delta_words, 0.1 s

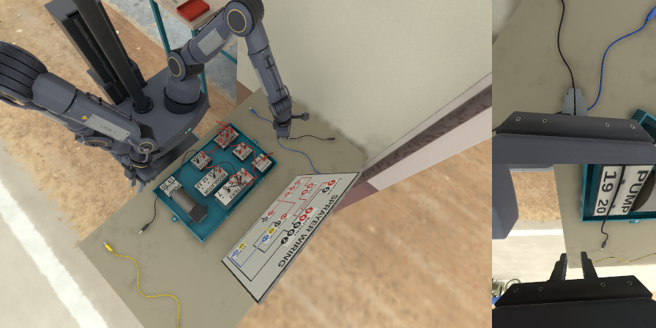R -347 848 249, -33 85 -41, 78 0 -63, 26. L 233 932 512, 32 95 -7, -22 0 -98, 1. Base. Camera 946, 5 93 38, 100 -5 0

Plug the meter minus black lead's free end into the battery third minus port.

R left 27 down 8 near 13 tipnear 6 cw 1 tipleft 5 L right 0 close 1 B500500500
